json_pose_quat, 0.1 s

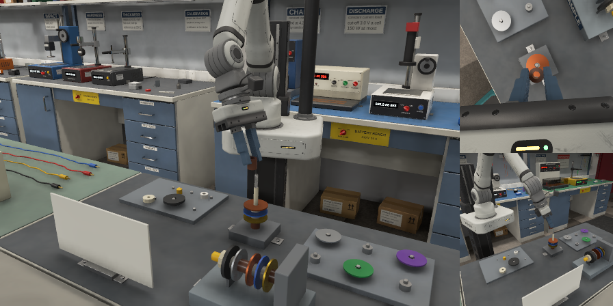R 626 77 185, 24 33 -91, 80 -60 -1, 21. Base. Camera 1400 225 466, -92 -23 -32, -25 97 0
{"arm": {"position": [0.626, 0.077, 0.185], "rotation": [0.097, -0.875, -0.435, -0.188], "gripper": 0.021}, "base": [0.000, 0.000, 0.000]}

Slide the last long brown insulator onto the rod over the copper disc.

{"arm": {"position": [0.635, 0.088, 0.184], "rotation": [0.097, -0.873, -0.440, -0.190], "gripper": 0.014}}
